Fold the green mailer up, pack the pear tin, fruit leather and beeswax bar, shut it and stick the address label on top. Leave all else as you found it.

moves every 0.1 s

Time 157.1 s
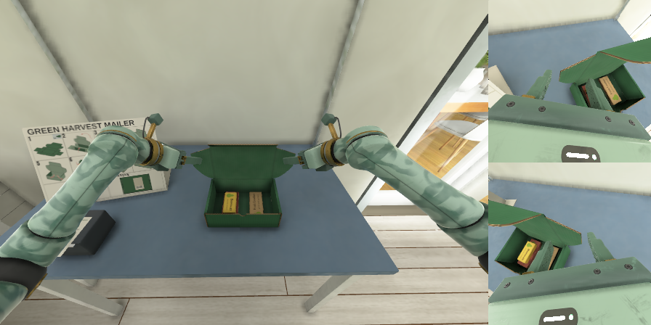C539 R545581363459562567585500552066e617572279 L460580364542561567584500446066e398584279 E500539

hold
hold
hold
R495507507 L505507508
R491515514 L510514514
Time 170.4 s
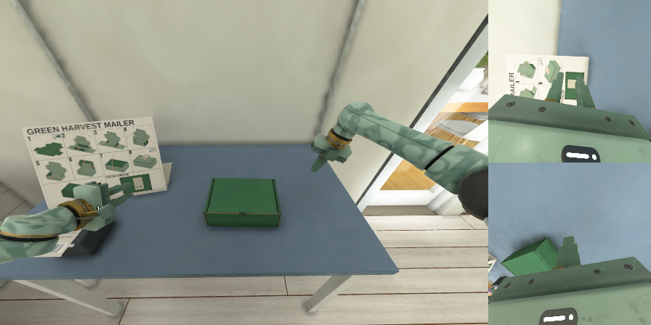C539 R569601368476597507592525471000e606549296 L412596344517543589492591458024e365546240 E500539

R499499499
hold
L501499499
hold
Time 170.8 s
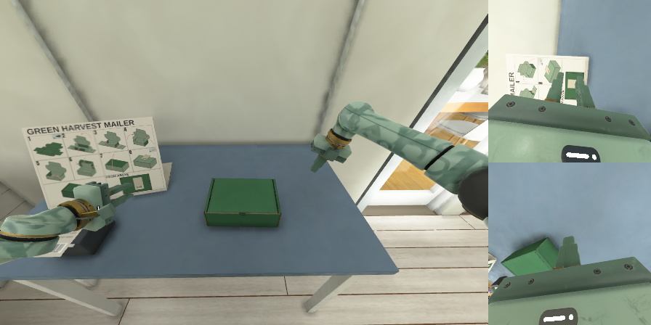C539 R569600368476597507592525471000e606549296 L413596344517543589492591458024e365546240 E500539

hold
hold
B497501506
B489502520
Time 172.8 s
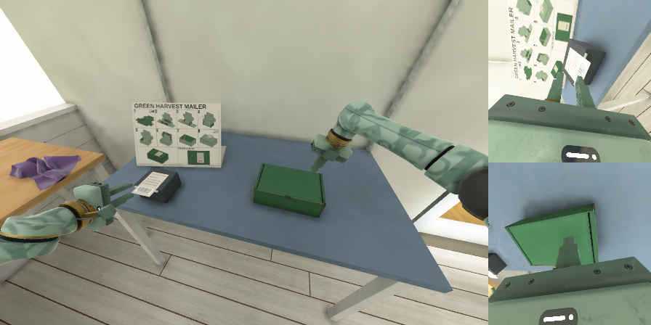C539 R569601368476597507592525471000e606549296 L413596344517541589492591460024e365546240 E500539

L495517505513502497500
L496523505515504496500
L496524506517504496500
L496524508518504496500
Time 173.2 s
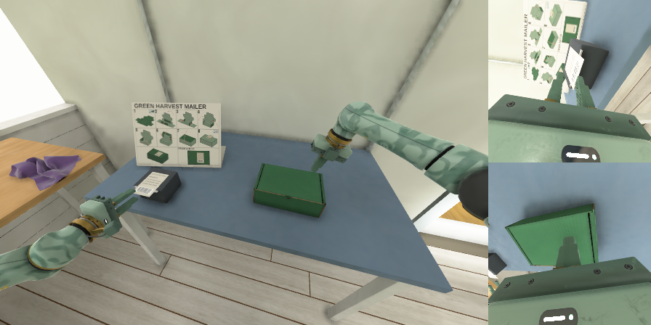C539 R569601368476597507592525471000e606549296 L411606347524519595495598481024e366556241 E500539

L500517510513503497500
L504508513506502498500
L505501515503500499500
L504500515502500500500
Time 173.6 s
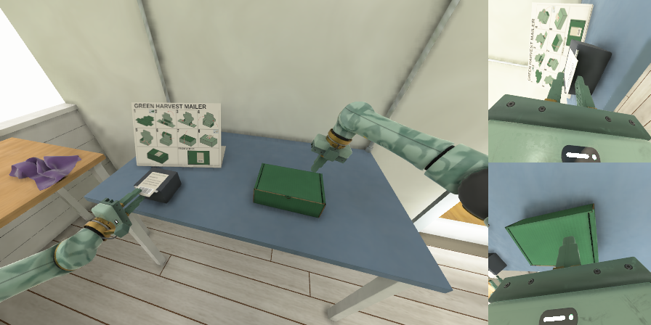C539 R569601368476597507592525471000e606549296 L412610352526509596498600491024e370568243 E500539

L502500510
L501500503501500500476
hold
L500499499
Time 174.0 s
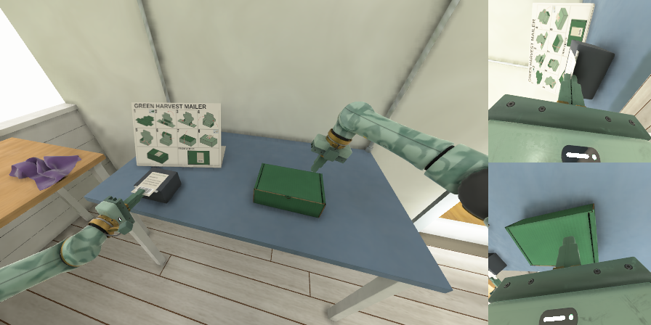C539 R569601368476597507592525471000e606549296 L412610354526508596497600492000e371570244 E500539

hold
hold
hold
L499494496498500500500
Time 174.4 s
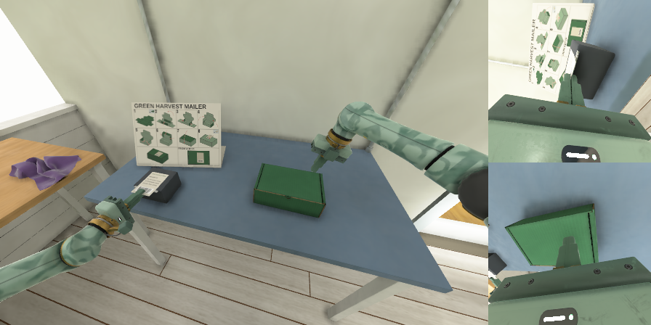C539 R569601368476597507592525471000e606549296 L412610354526508596497600492000e371570244 E500539

L498488493497500500500
L498483490497500501500
L498481490496500501500
L498478489494500502500
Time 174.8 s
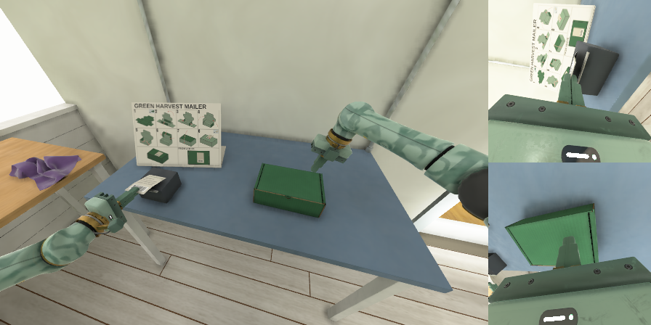C539 R569601368476597507592525471000e606549296 L411603350526515595496599486000e368562242 E500539

L501475489492500502500
L518479493494501501500
L538486499497502500500
L551493505501503500500
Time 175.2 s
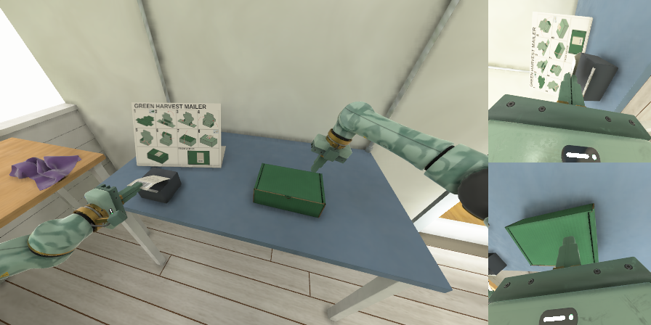C539 R569601368476597507592525471000e606549296 L421595348527521594495598479000e366555242 E500539

L557496508503503500500
L559498508503503499500e518538528
L560499508503503499500e522537530
L559499508504503499500e526537530
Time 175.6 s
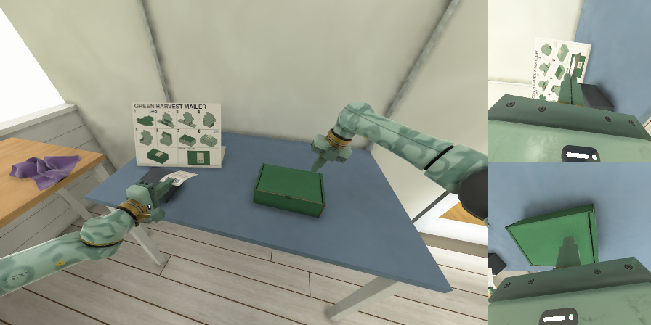C539 R569601368476597507592525471000e606549296 L447595352532517593495599484000e374571253 E500539

L559499507503503499500
L559499505502502499500
L559498504502501499500
L559499502
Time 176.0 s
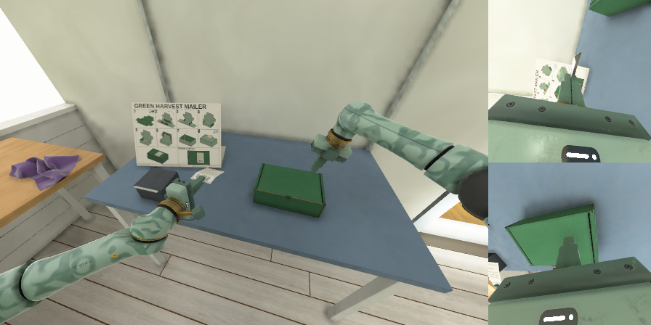C539 R569601368476597507592525471000e606549296 L472595355534513593496599488000e388586265 E500539

L559499501e546527526
L558499500500499500500e549523524
L558499499e552521521
L559500498500499500500e555520517
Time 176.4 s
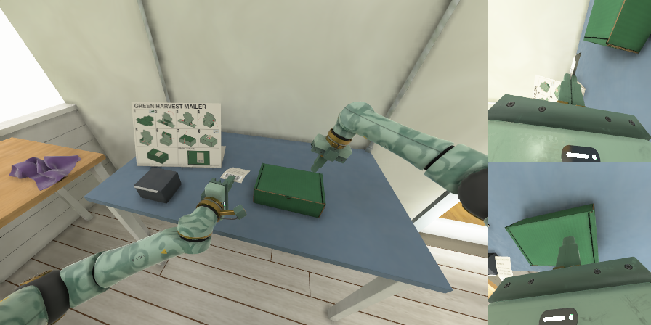C539 R569601368476597507592525471000e606549296 L497595355533513593495599488000e409596275 E500539

L558500498500499500500e557516514
L558499499499498500500e559511511
L558499498e560507509
L559499498500499500500e559503506
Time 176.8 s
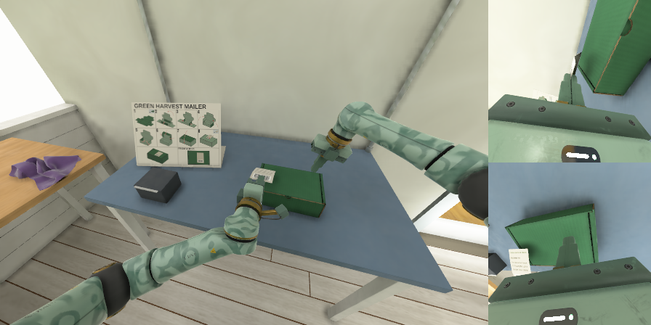C539 R569600368476597507592525471000e606549296 L522595354531513594495599487000e434602280 E500539

L558500498500499500500e559498504
L558500498499498500500e559493502
L554499498
L535499499
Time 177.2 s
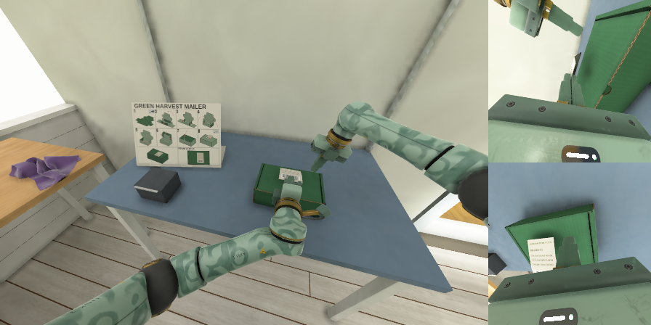C539 R569601368476597507592525471000e606549296 L545594354529514595495599487000e458599281 E500539

L512500499
hold
hold
L500500500
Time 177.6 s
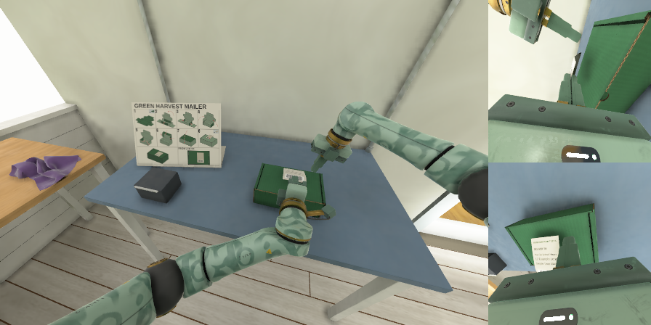C539 R569601368476597507592525471000e606549296 L546595353529514595495599487000e462599281 E500539

hold
R498501501 L502505501498500500500
R495503504 L505513502494500501500
R489506506501499500500 L507519502492499502500
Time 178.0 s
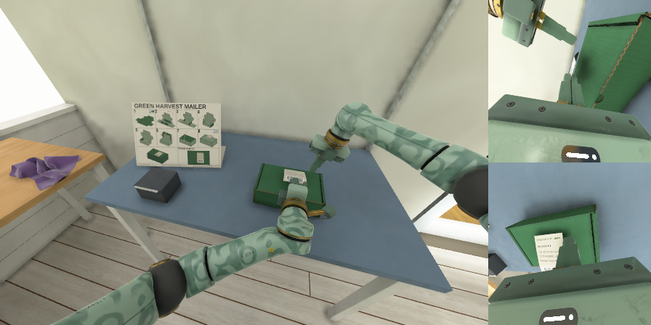C539 R568602369475597507592526471000e605549297 L548598354529519594495598481000e463598280 E500539

R482507508 L505518501492499503500
R478508508 L502515500493500502500
R476510508500500500500 L500513499495500501500
R480512507 L499510498497500501500
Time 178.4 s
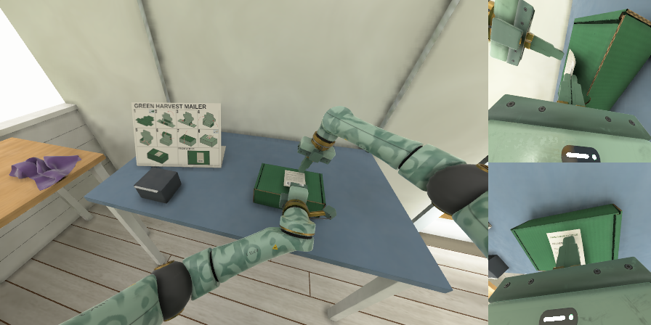C539 R559606373475597507593526472000e598551300 L549605354527528592492596473000e466598279 E500539

R486513505
R493512502 L500500499
R496510500
R500507499
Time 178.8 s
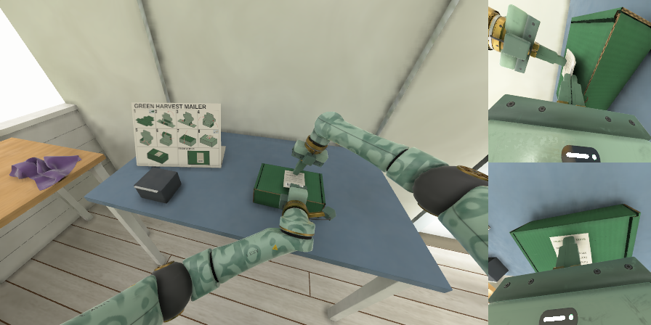C539 R556610374475597507593526472000e594553302 L548606354527529592492596472000e466598279 E500539

hold
R500505500
hold
hold
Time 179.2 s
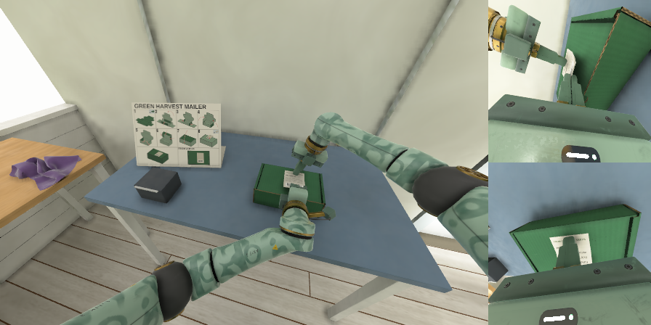C539 R556610374475597508593526472000e594554302 L548606355527529592491596473000e466598279 E500539

L500498499
L500497499499500499510
L500496499500500499509
L500496497499500500504
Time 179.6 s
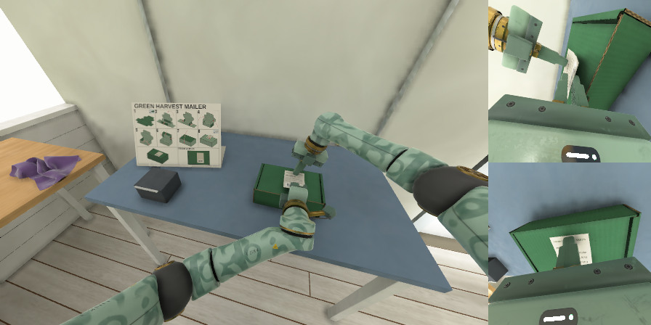C539 R556610374475597508593526472000e594554302 L548605355527529592492596472008e466598279 E500539

L498498490496501501500
L493497484493501502500
L481495484489500503500e489508495
L468494494486500504506
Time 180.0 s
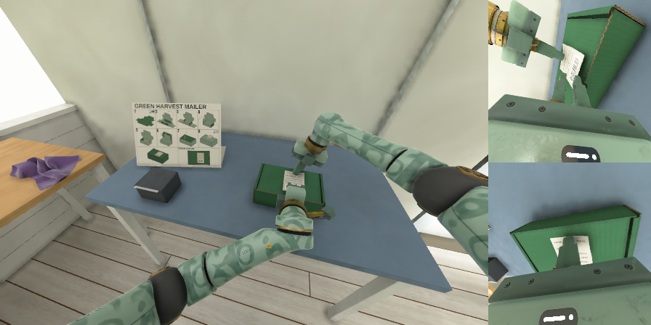C539 R556610374475597508593526472000e594554302 L543603350526541587488591461020e464600278 E500539

L458493501484500505500
L456492504484500505500
L471494503490500504500
L488498502496500502500
